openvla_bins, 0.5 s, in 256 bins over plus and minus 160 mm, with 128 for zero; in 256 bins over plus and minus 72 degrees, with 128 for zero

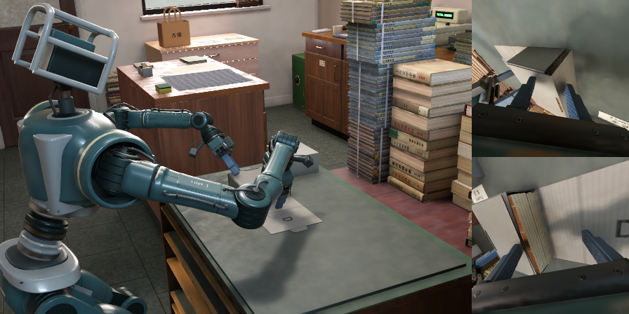R 108 101 1644, -14 67 73, 36 72 -59, 104. L 3 49 1758, 55 81 -20, 18 12 98, 50. Base. Camera 726, -5 -94 -34

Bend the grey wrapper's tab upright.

152 137 64 100 128 127 117 128 128 128 128 128 128 115 128 128 128
